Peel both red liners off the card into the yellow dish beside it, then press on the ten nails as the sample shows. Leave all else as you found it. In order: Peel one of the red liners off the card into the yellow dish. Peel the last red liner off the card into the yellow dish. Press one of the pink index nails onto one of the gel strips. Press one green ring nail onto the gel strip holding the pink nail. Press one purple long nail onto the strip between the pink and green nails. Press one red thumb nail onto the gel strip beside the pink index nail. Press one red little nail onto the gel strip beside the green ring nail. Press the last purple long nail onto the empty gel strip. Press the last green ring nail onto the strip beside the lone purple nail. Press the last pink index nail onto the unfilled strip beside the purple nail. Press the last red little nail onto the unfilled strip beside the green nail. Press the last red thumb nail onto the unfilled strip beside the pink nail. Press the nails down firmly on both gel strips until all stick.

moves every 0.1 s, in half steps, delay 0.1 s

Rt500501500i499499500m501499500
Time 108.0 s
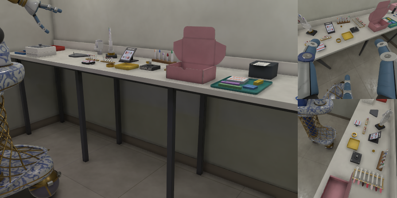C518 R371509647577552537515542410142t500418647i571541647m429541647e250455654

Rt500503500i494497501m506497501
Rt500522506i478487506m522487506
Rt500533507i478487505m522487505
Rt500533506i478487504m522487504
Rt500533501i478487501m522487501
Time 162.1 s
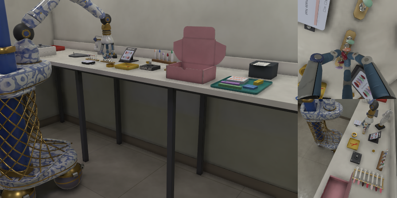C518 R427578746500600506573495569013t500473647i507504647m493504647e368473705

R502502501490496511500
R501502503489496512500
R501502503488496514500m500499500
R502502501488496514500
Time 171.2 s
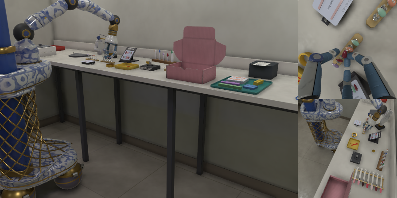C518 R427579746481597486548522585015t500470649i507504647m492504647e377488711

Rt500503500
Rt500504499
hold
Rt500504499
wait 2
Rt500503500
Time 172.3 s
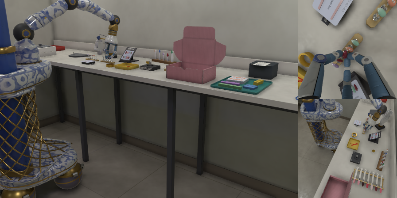C518 R427579746481597486548522585010t500478647i507505647m492504647e377488711

Rt500503499i499499499
Ri499498499
Rt500503499
hold
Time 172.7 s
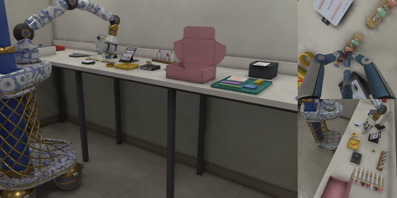C518 R427579746481597486548522585010t500479647i507504647m492504647e377488711

hold
R498498499
Rt500501500
R500496500
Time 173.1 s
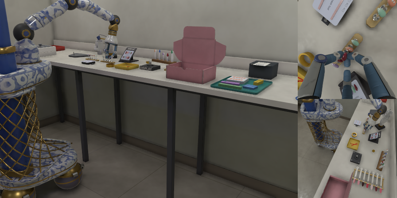C518 R427578746481597486548522585007t500482646i507503646m492504647e377488711

Rt500499500
R500496500
R500494500
R500482500
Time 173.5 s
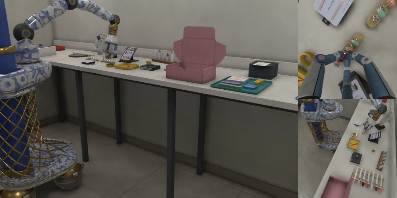C518 R427578746481597486548522585008t500481647i507503646m492504647e377487711

R498474499
R488472501503494499500
R478478502503486499500
R472486501505476498500
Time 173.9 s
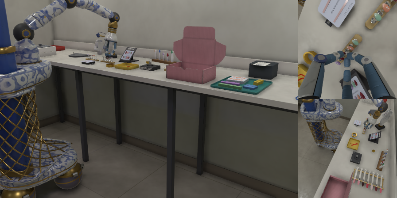C518 R426573746481597487546521587008t500481647i507503646m492504647e375483710

R470494502505468498500
R465498502508464497500
R461500505508464497500
R460500504508464497500
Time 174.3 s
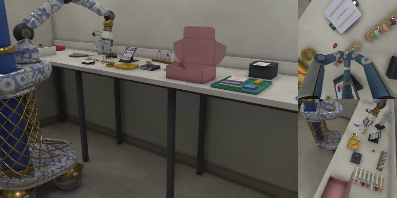C518 R419572747486598488525515596008t500481647i507503646m492504647e369476708

R460502504508464497500
R461502502508464497500
R458500503508464497500
R458500503508464497500
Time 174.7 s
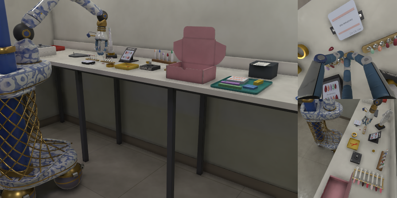C518 R411572748491599491499509600008t500481647i507503646m492504647e364469704

R461500502508464497500
R465502502508464497500
R468504501508464497500
R465508498506468497500
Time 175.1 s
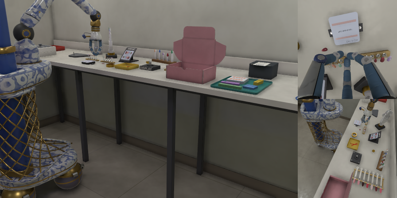C518 R403573748496600495473504596008t500481647i507503646m492504647e359464701

R461512493506472497500
R457516491505472498500
R461518489505474498500
R472514490504480500500
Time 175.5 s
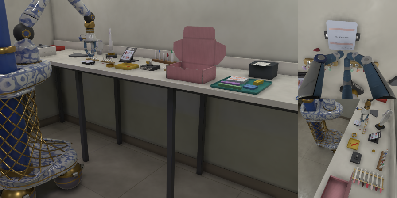C518 R395576747499600499453500588008t500481647i507503646m492504647e356461698

R482510495503488499500
R492506498500494500500
R496502498500496500500
hold
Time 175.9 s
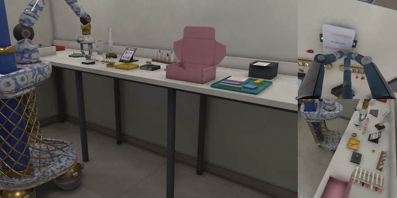C518 R391578746500600500446499584008t500481647i507503646m492504647e355460697

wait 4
Rt500498500i500501500m501500500
hold
hold
Rt500498500
hold
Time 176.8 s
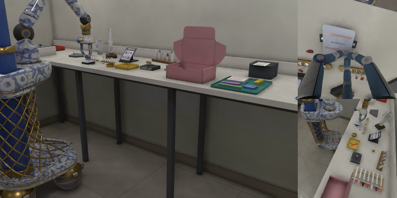C518 R391578746500600501445499584010t500477647i507504647m492504647e355460697

hold
Rt500498500
hold
hold
Rt500498500
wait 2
R499488502t500498500
R501476503500502500500
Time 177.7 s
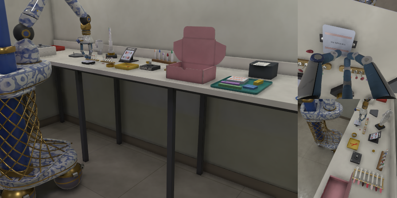C518 R391577746500600501445499584013t500474647i507504647m492504647e355460697

R503474511498508499500
R506482519496516500500t500498500
R507488522493526501500
R506494519491532500500
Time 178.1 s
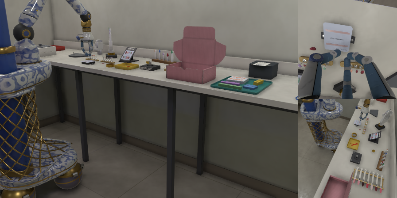C518 R392573749499600498455502589014t500472647i507504647m492504647e354460698

R506496519491536500500t500498500
R507496522491536500500
R509496523490536502500
R508498524488536501500t500498500
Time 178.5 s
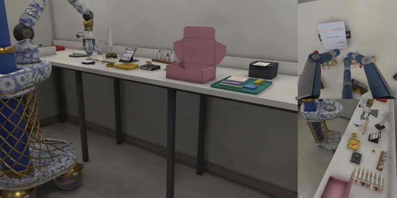C518 R394572753497600491480508598015t500470647i507504647m492504647e355464704

R508498524489536499500
R508496524491536500500
R509498523491536500500
R509500523491536500500
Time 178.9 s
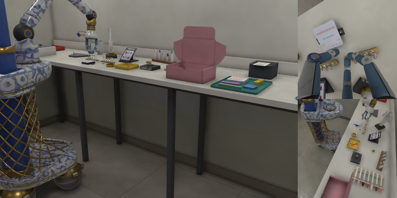C518 R395571758494599485506516599016t500468647i507504647m492504647e356469711

R508500520491536500500
R508500520491536500500
R512504524490534502500
R515508532490534502500
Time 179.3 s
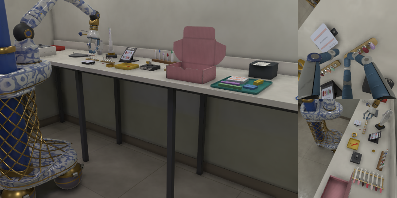C518 R397571762489597480531523592017t500468647i507504647m492504647e359475717

R519514533489534499500
R517516527491532500500
R514514521494526499500
R510510512496516500500
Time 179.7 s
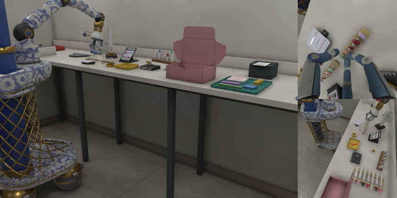C518 R400574768483596476551529581017t500468647i507504647m492504647e362485724

R505506507498510499500
hold
R502500501500502500500
hold
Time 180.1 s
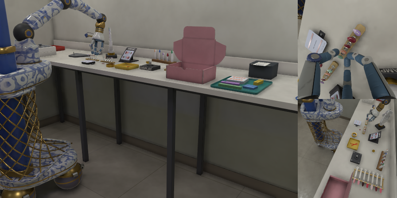C518 R401575769482595476555530578017t500468647i507504647m492504647e363487725

hold
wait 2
R498504499
R496508495
R494512495
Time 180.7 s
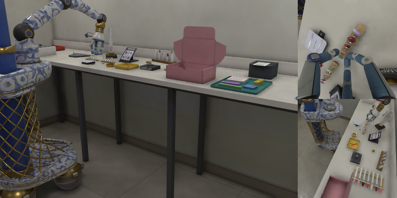C518 R401576769482595476555530578017t500468647i507504647m492504647e363487725

R496512495
R497512496
R497508496
R497504496
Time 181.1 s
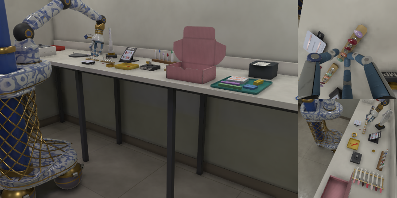C518 R400578768482595476555530578017t500468647i507504647m492504647e363487725

R498502499
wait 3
Rt500501501
hold
hold
Rt500502500
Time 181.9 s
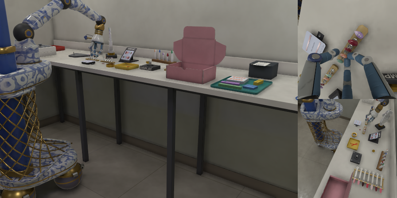C518 R400579768482595476555530578015t500470648i507504647m492504647e363487725

Rt500503500
hold
Rt500503499
Rt500503499
Rt500503499
Rm501499499
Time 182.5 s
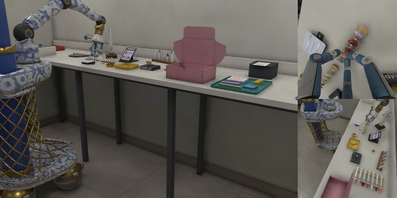C518 R400579768482595476555530578015t500472647i507504647m492504647e363487725

Rt500503499i499499500m502499499
hold
hold
hold
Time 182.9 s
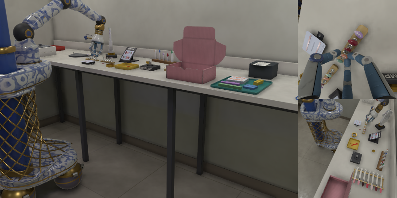C518 R400579768482595476555530578014t500472647i508505647m493505647e363487725

R499500497
hold
hold
hold
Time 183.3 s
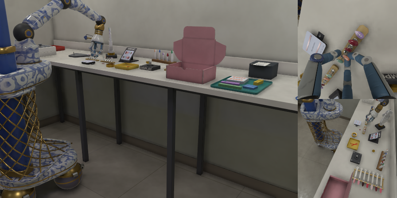C518 R400579768482595476555530578012t500474646i507504647m493504647e363487725

hold
hold
hold
hold
hold
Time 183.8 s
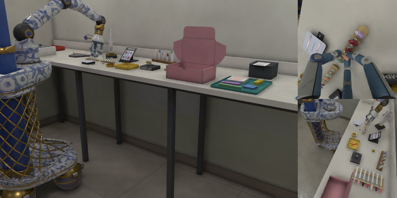C518 R400579768482595476555530578013t500473646i507504647m493504647e363487725

hold
Rt500498500
hold
hold
Rt500498500
Rt500498500
Rt500498500
Rt500498500
Rt500498500
Rt500498500
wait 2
R498498499504500497500
